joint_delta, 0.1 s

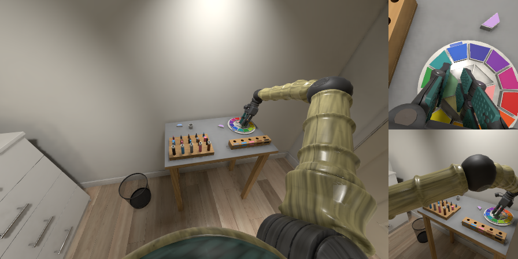R joints 124 59 13 60 -26 -74 79, 715 -762 63, -2 40 -92, 95 -29 -14, 22. Torso joints 606. Camera 128 -50 667, 71 -33 -62, -43 -90 -1

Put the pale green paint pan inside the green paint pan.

R485502510492501502497490
